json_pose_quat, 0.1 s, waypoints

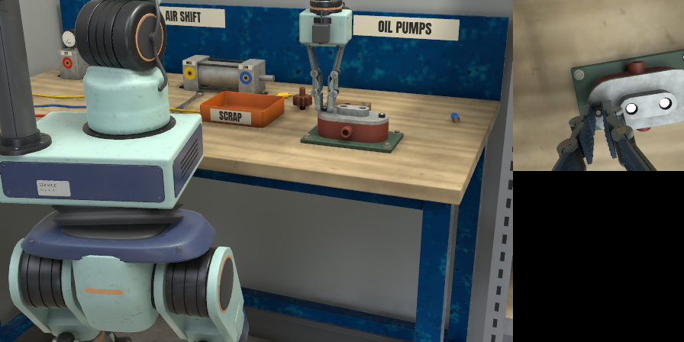R 397 -297 80, 1 0 -100, -18 -98 0, 12. Camera -1048 -367 487, 92 14 -36, 14 -99 -2
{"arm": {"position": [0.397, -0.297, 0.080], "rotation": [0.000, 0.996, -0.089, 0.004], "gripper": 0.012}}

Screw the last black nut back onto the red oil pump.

{"arm": {"position": [0.398, -0.297, 0.080], "rotation": [0.001, 0.997, -0.083, 0.004], "gripper": 0.022}}
